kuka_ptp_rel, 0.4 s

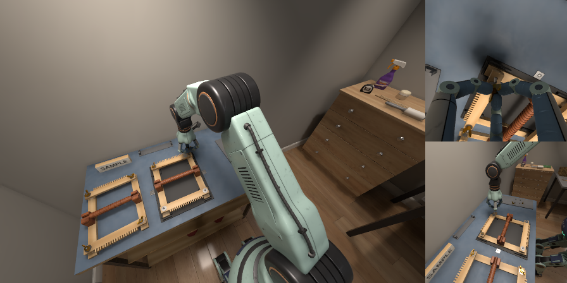R joints -8 40 83 -1 50 -167, 557 82 86, 0 0 -100, -100 7 0, 9, tips 0 -15 132, 10 6 132, -9 5 132. Torso joints 281. Base. Camera 44 177 710, 61 -28 -74, -42 -91 0

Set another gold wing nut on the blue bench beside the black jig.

PTP_REL {A1 -0.23, A2 0.52, A3 -0.03, A4 -0.05, A5 -0.42, A6 -1.11}
GRIP(0.0)
